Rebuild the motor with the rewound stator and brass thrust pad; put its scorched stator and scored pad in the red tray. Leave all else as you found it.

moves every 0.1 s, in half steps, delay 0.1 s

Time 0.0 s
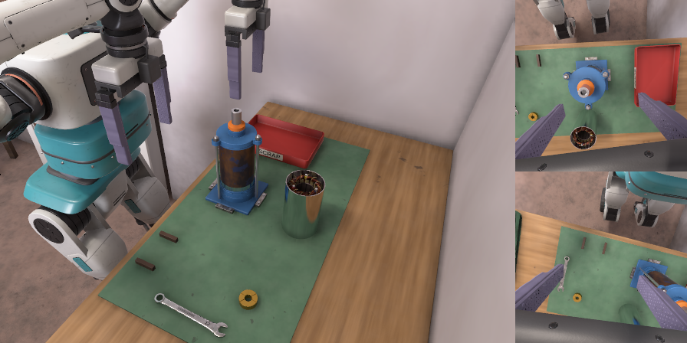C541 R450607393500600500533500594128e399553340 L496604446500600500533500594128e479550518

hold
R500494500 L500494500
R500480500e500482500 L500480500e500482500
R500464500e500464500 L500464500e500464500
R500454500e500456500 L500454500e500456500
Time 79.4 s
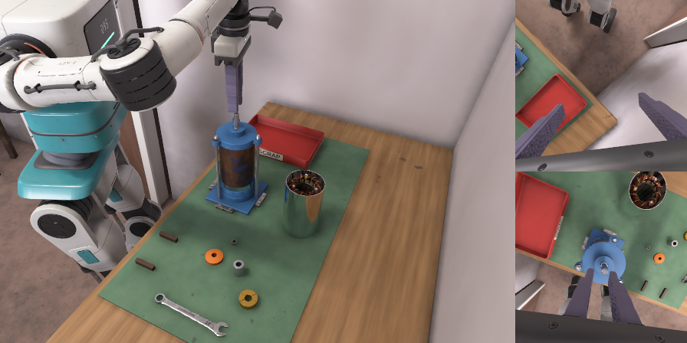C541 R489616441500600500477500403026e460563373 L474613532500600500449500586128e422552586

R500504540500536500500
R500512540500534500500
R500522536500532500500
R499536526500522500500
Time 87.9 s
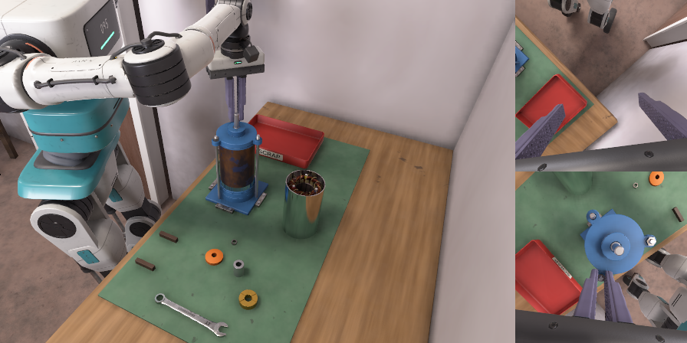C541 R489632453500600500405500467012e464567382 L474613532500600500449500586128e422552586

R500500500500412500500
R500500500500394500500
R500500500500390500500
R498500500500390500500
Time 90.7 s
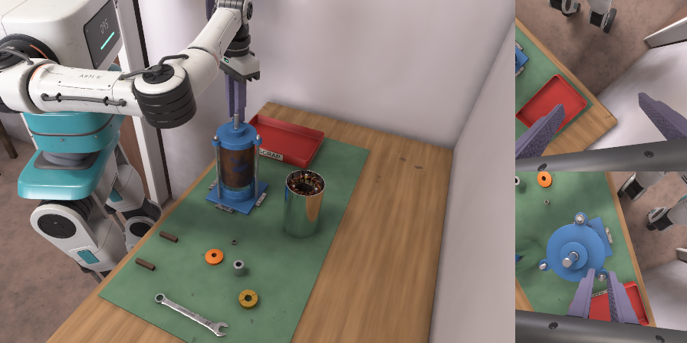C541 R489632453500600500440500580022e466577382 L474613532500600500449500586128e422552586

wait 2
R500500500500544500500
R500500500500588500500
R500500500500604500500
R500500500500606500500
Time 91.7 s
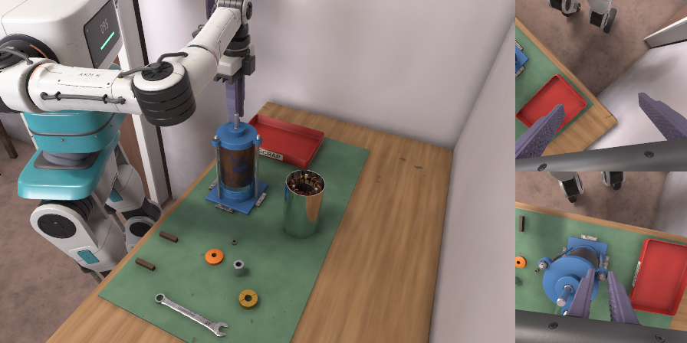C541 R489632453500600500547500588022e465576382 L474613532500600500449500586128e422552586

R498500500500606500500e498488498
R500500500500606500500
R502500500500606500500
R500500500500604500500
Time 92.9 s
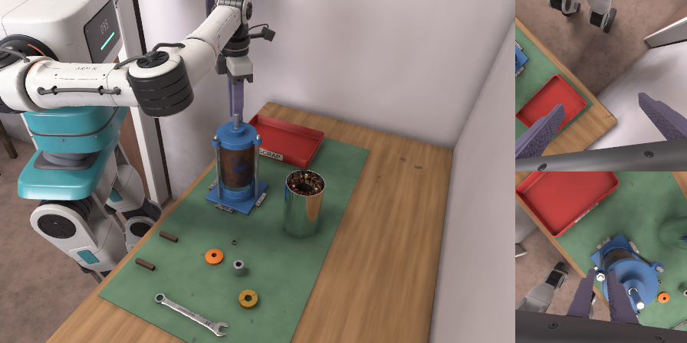C541 R489632453500600500523500403022e465571382 L474613532500600500449500586128e422552586

R500500500500604500500
R500500500500606500500
R500500500500606500500
R500500500500606500500
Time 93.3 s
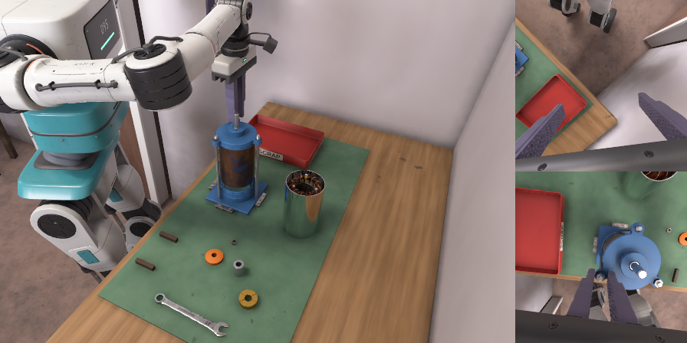C541 R489632453500600500446500416022e464568382 L474613532500600500449500586128e422552586

R500498500500606500500
R500500500500598500500
R500500500500560500500
R498500500500520500500
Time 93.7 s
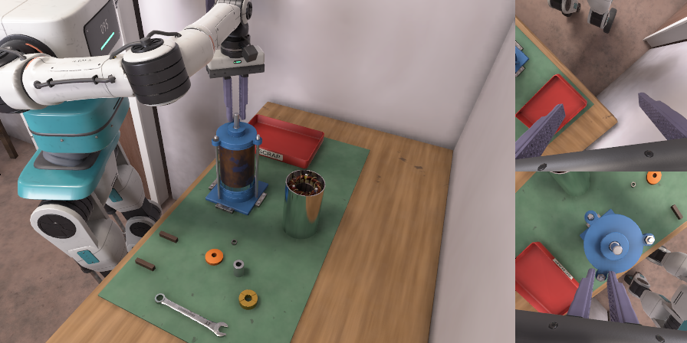C541 R489632453500600500402500479022e464566382 L474613532500600500449500586128e422552586

hold
R500500500500500500478
hold
hold
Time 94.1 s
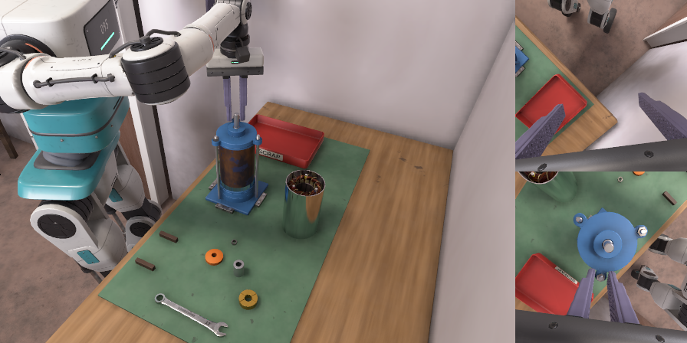C541 R489632453500600500401500488022e464566382 L474613532500600500449500586128e422552586

hold
hold
hold
R500500500500492500500
R500500500500454500500
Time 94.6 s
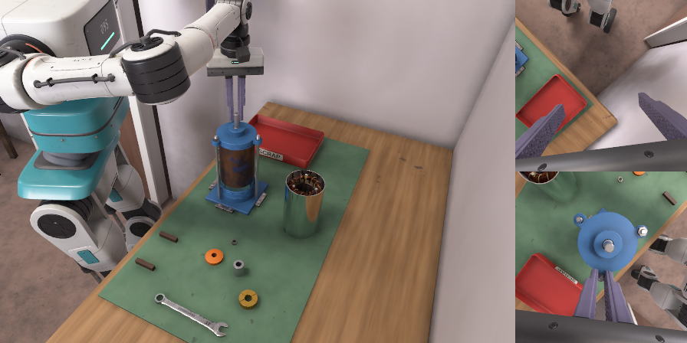C541 R489632453500600500401500488012e464566382 L474613532500600500449500586128e422552586

R500500500500412500500
R500500500500394500500
R500500500500390500500
R498500500500390500500
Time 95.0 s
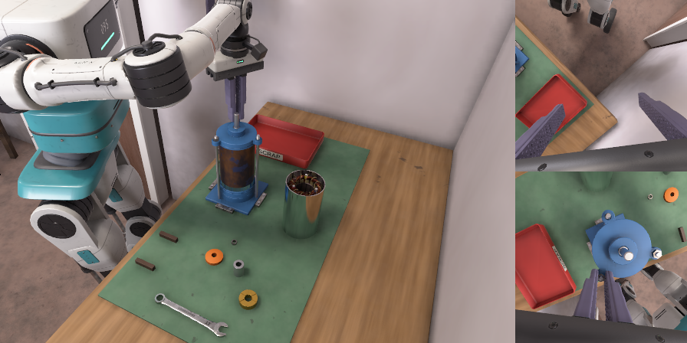C541 R489632453500600500422500437012e464568382 L474613532500600500449500586128e422552586

R498500500500390500500
R498500500500390500500
R498500500498390500500
R498500498498390500500e500500500
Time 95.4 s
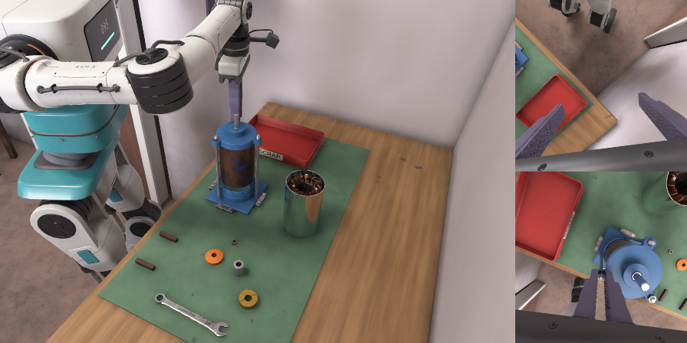C541 R489632453500600500494500400012e465571382 L474613532500600500449500586128e422552586

R498500498500390500500
R498500498498390500500
R498500498498390500500
R498500498498390500500
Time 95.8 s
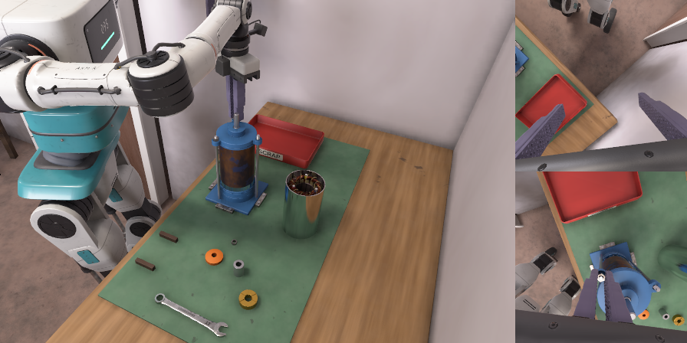C541 R489632453501600500571500429012e465572382 L474613533500600500449500586128e422552586

R500500498498390500500
R500500498498390500500
R500500498498390500500
R500500498498390500500
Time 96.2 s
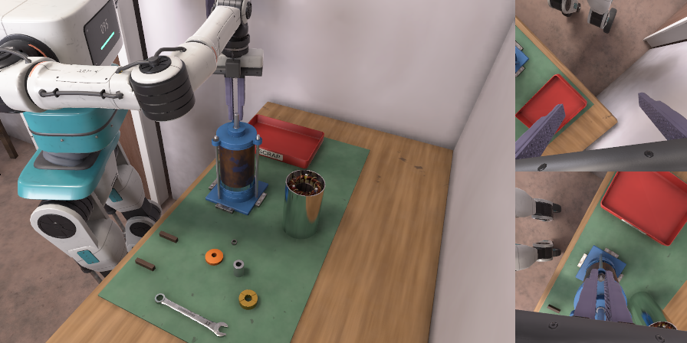C541 R489632453501600500600499505012e465574382 L474613533500600500449500586128e422552586

R500500498498390500500
R500500498498390500500
R502500498498392500500
R502500498498392500500
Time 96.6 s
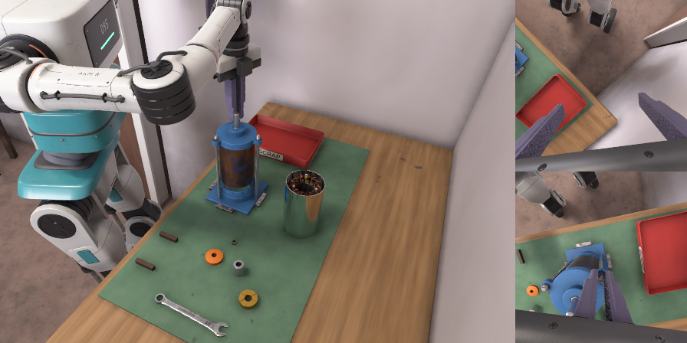C541 R489632453500600500563500578012e465575382 L474613533500600500449500586128e422552586

R502500498498390500500
R502500498500390500500
R502500498500390500500
R502500500498390500500
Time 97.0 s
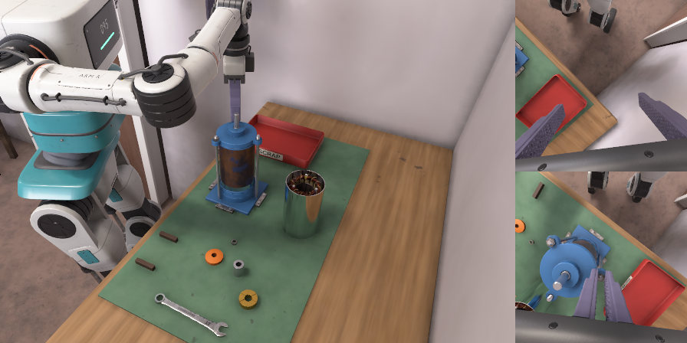C541 R489632453500600500485500599012e465577382 L474613533500600500449500586128e422552586

R502500500498398500510
R502500500500436500500
hold
hold
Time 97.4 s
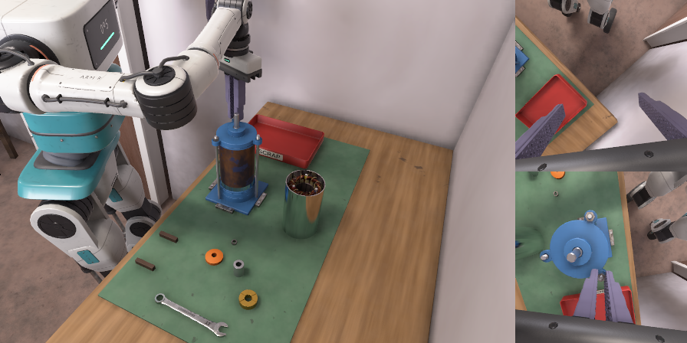C541 R489632453500600500425500566012e466578383 L474613532500600500449500586128e422552586

hold
R498500500500500500500
hold
hold
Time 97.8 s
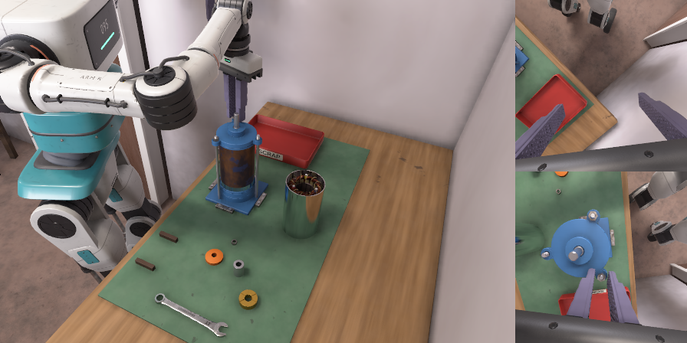C541 R489632453500600500424500565022e466578383 L474613532500600500449500586128e422552586

hold
R500500500500544500500
R500500500500590500500e498488496
R500500500500604500500
R500500500500606500500
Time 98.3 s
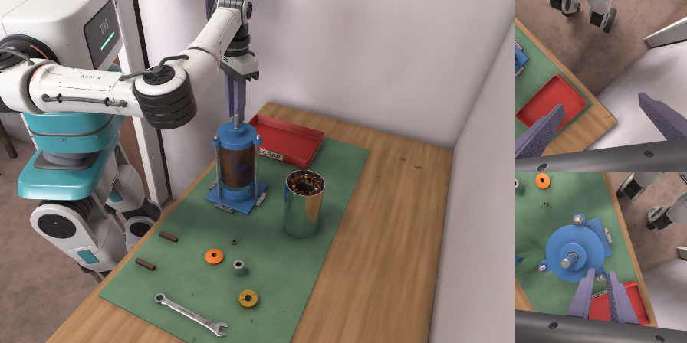C541 R489632453500600500450500587022e466577382 L474613532500600500449500586128e422552586

R500500500500606500500
R500500500500606500500
R500500500500606500500
R500500500500606500500
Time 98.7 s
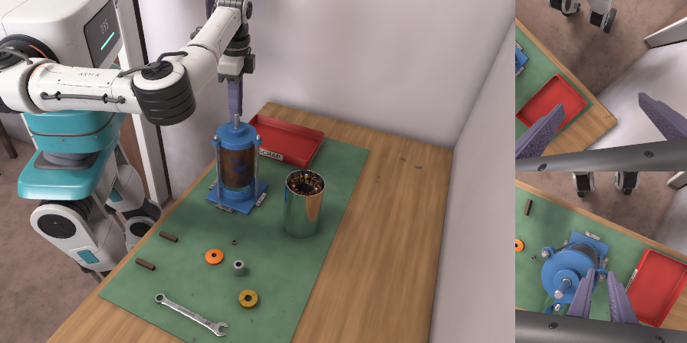C541 R489632453500600500528500596022e465575382 L474613532500600500449500586128e422552586

R500500500500606500500
R500500500500606500500
R500500500500604498500
R500500500500604498500
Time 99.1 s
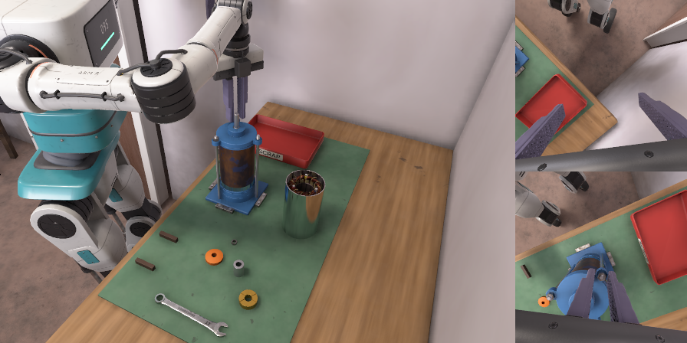C541 R489632453500600500589500546022e465575382 L474613532500600500449500586128e422552586

R500500500500606500500
R500500500502606500500
R500500502500606500500
R500500500500606500500e498486500
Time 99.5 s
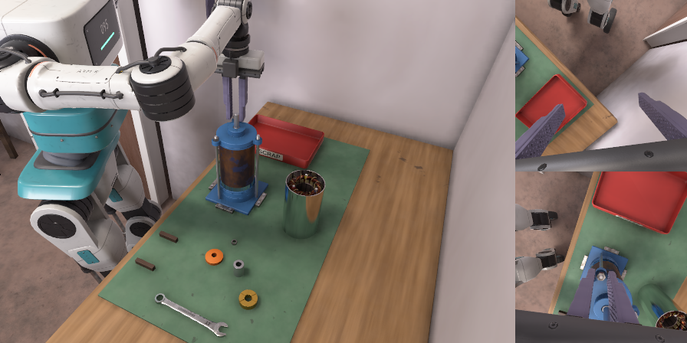C541 R489632453500600500595500468022e465573382 L474613532500600500449500586128e422552586

R500500500500606500500
R500498500500606500500
R500498500500604500500
R500500500500604500500
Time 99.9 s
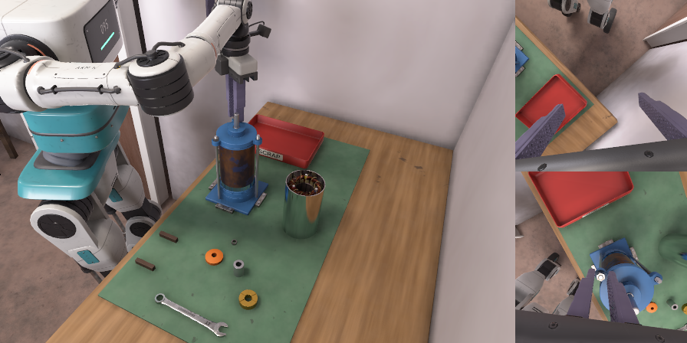C541 R489632453500600500543500410022e465571382 L474613532500600500449500586128e422552586

R500502500500606498500
R500500500500606498500
R500498500500606500500
R500500500500606500500
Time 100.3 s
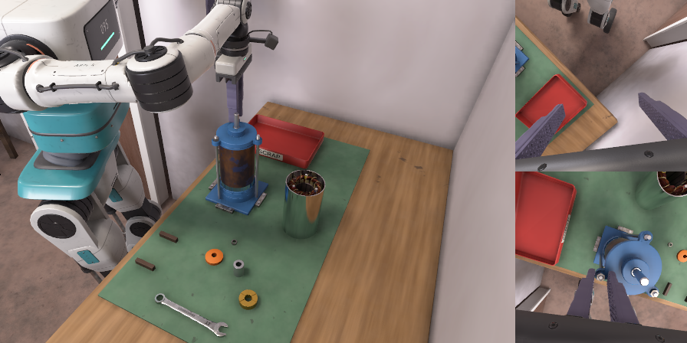C541 R489632453501600500465500406022e464569382 L474613532500600500449500586128e422552586

R500502500500606500500
R500500500500598500500
R500498500500560500500
R500500500500520500500
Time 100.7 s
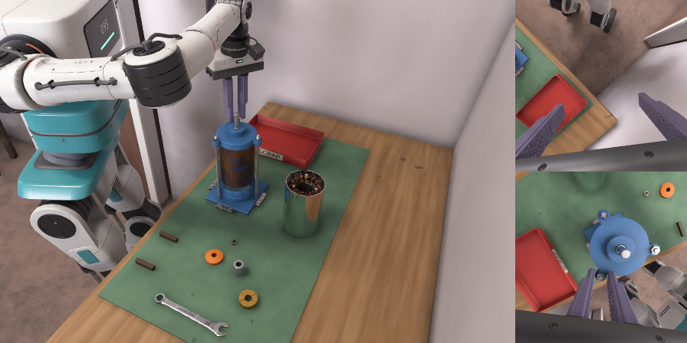C541 R489632453500600500409500459022e464567382 L474613532500600500449500586128e422552586

hold
R500500500500500500478
R500500500
hold
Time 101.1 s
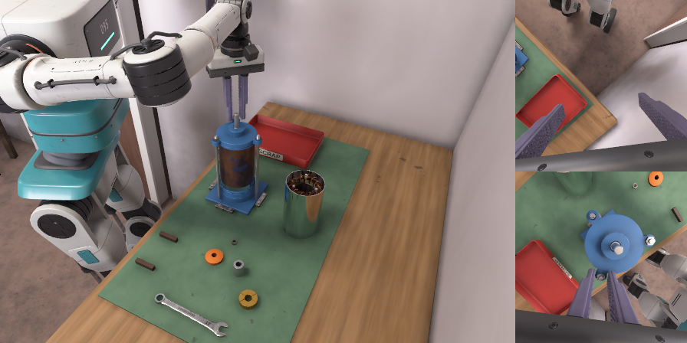C541 R489632453500600500405500468022e464567382 L474613532500600500449500586128e422552586

hold
hold
hold
R500500500500492500500
R500500500500454500500
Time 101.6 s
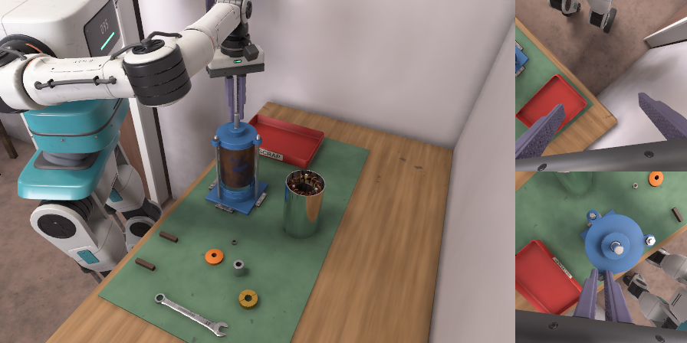C541 R489632453500600500405500467012e464567382 L474613532500600500449500586128e422552586

R500500500500412500500e500502498
R500500500500394500500
R500500500500390500500
R500500500500390500500
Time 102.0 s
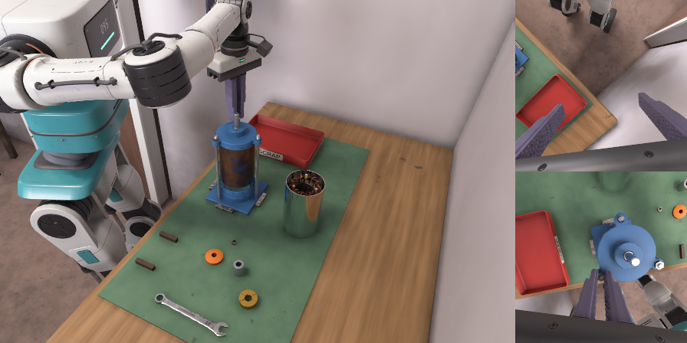C541 R489632453500600500437500423012e464568382 L474613532500600500449500586128e422552586

R500500500500390500500
R500500500500390500500
R500500498500390500500
R500500498498390500500
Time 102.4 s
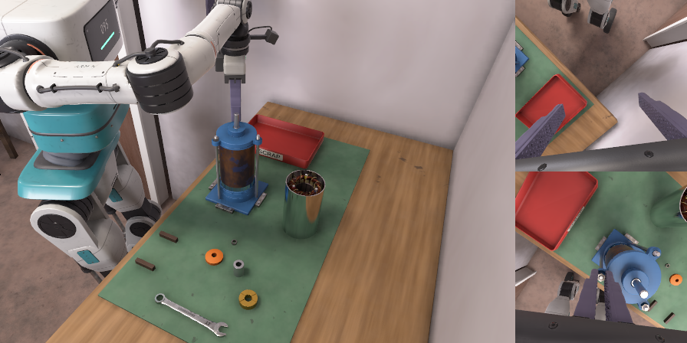C541 R489631453500600500515500401012e465571382 L474613532500600500449500586128e422552586

R500500498498390500500
R500500498500390500500
R500500498500390500500
R500500498498390500500
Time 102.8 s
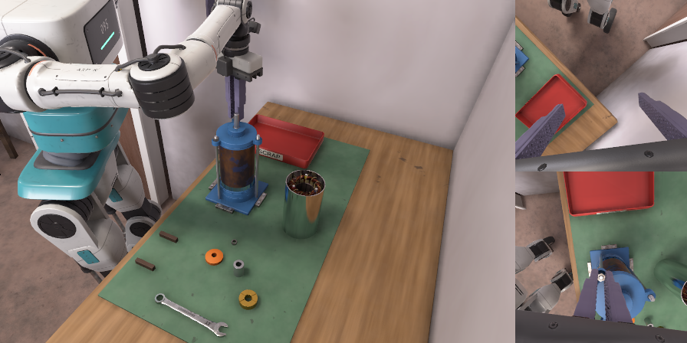C541 R489631453500600500584500446012e465573382 L474613533500600500449500586128e422552586

R500500498498392500500
R500500498500392500500
R500500498500390500500
R500500498498390500500
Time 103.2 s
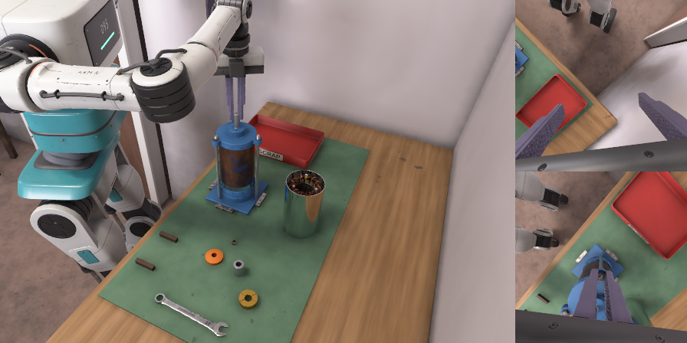C541 R489631453500600500597500525012e465575382 L474613533500600500449500586128e422552586

R500500498498390500500
R500500498500390500500e500498500
R500500498500390500500
R500500498500390500500
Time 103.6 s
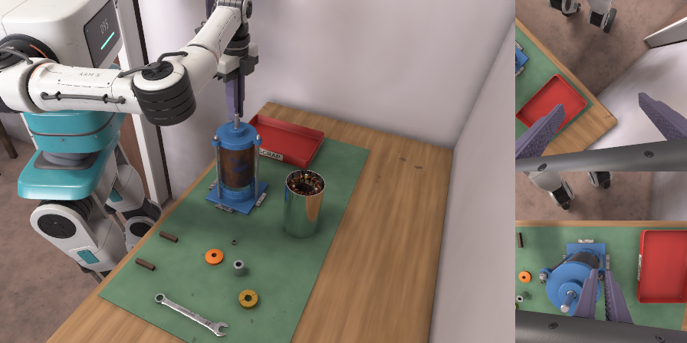C541 R489631453500600500546500589012e465576382 L474613533500600500449500586128e422552586

R500500498500390500500
R500500498500390500500
R500500500500398500510
R500500500500436500500
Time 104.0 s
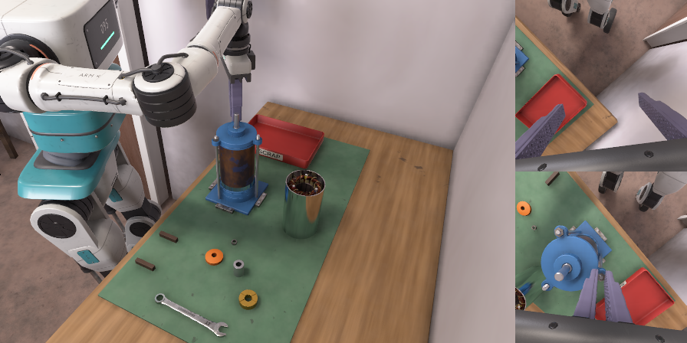C541 R489631453500600500464500593012e466577382 L474613533500600500449500586128e422552586

hold
hold
R500500500500500500500
hold
hold
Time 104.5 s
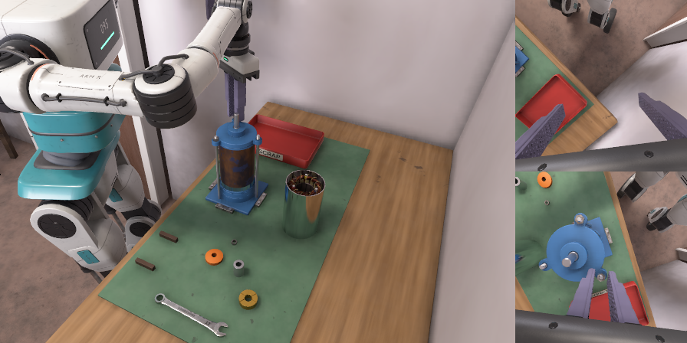C541 R489631453500600500440500580022e466577382 L474613532500600500449500586128e422552586

R500500500500546500500
R500500500500590500500
R500500500500604500500
R500500500500604500500
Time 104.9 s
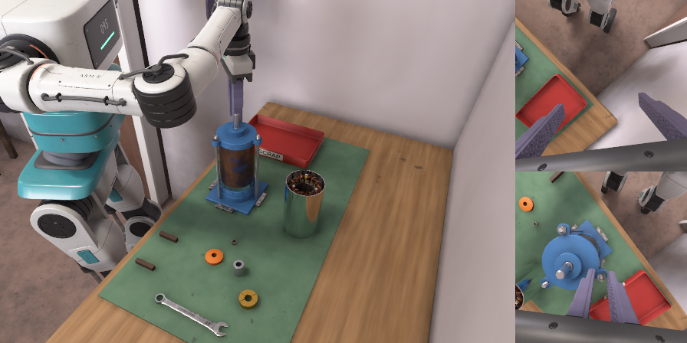C541 R489631453500600500479500598022e466577382 L474613532500600500449500586128e422552586

R500500500500606500500
R500500500500606500500
R500500500500606500500
R500500500500606500500e498486498
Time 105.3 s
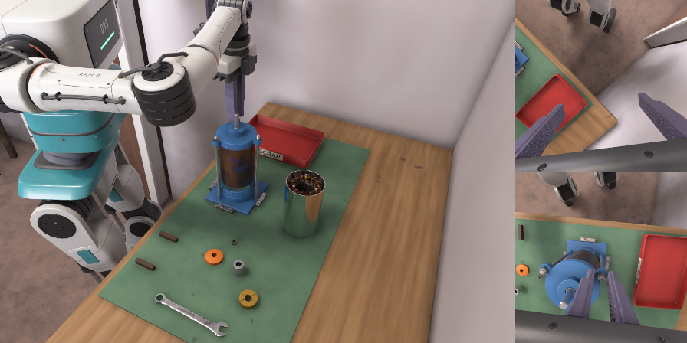C541 R489631453500600500556500583022e465576382 L474613532500600500449500586128e422552586

R500500500500606500500
R500500500500606500500
R500500500500606500500
R500500500500604500500
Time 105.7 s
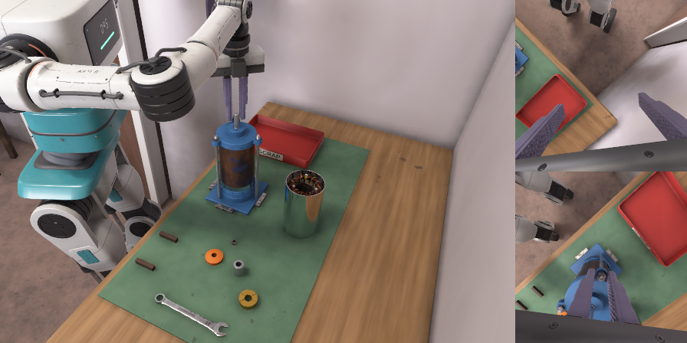C541 R489631453500600500599500517022e465574382 L474613532500600500449500586128e422552586

R500500500500604498500
R500500500500606498500
R500500500500606500500
R500500502500606500500
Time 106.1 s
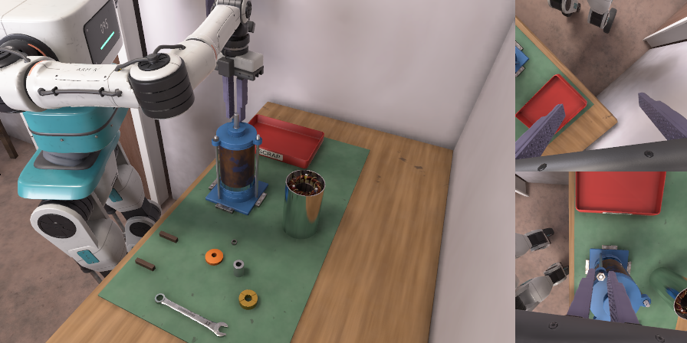C541 R489631453500600500581499441022e465572382 L474613532500600500449500586128e422552586

R500500502500606500500
R500500500500606500500
R500500498500606500500
R500498500500604500500
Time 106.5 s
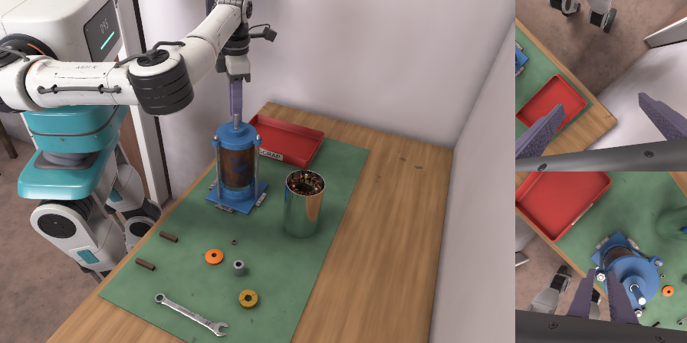C541 R489631453500600500513500401022e465571382 L474613532500600500449500586128e422552586

R500500500500604500500e496484498
R500500500500606498500
R500498500500606498500
R500500500500606500500
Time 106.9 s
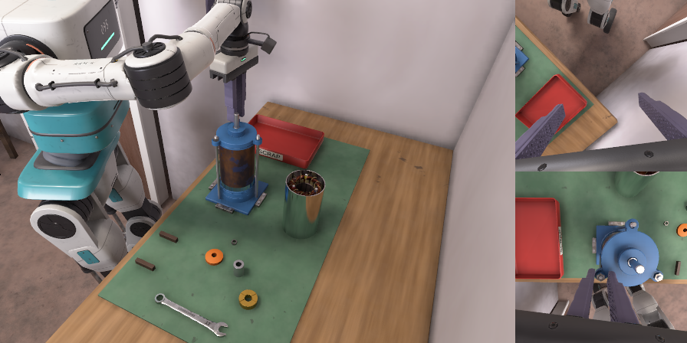C541 R489631453500600500438500422022e464568382 L474613532500600500449500586128e422552586

R500500500500606500500
R500500500500598500500
R500500500500560500500
R500500500500520500500
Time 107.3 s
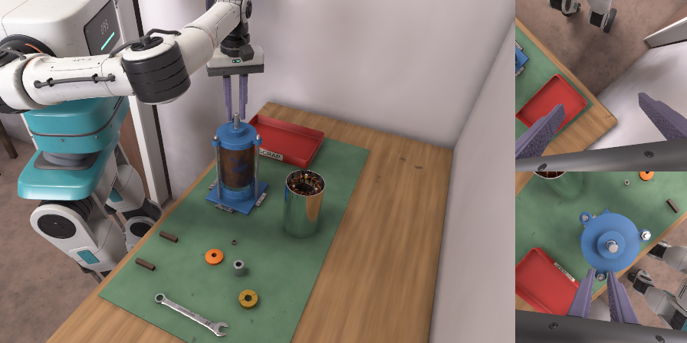C541 R489631453500600500401500484022e464566382 L474613532500600500449500586128e422552586

hold
R500500500500500500478
hold
hold
hold
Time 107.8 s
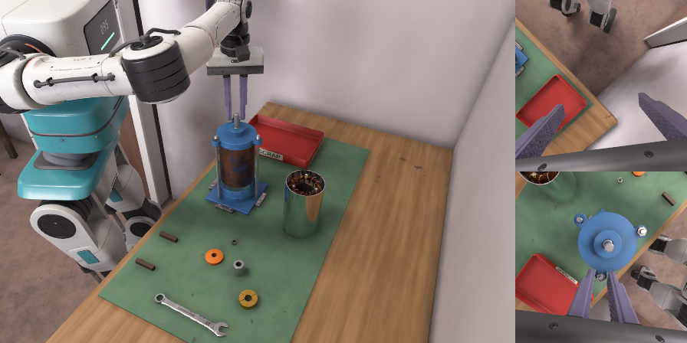C541 R489631453500600500401500488014e464566382 L474613532500600500449500586128e422552586

hold
hold
R500500500500492500500
R500500500500454500500
R500500500500412500500
